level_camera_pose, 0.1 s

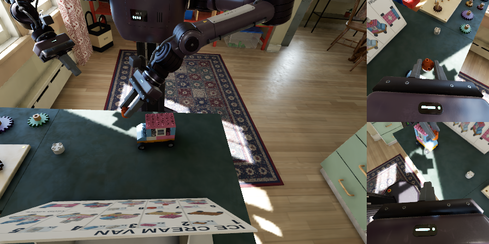R -336 396 592, 64 71 -31, -44 0 -90, 0. L -137 425 447, -59 72 -37, -52 1 85, 30. Base. Camera 553, 7 72 69, 99 -10 0
R416599398564571469456500410000 L466606362441572463448501585030 B500500500

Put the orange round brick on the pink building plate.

L478601362444572459442501581000
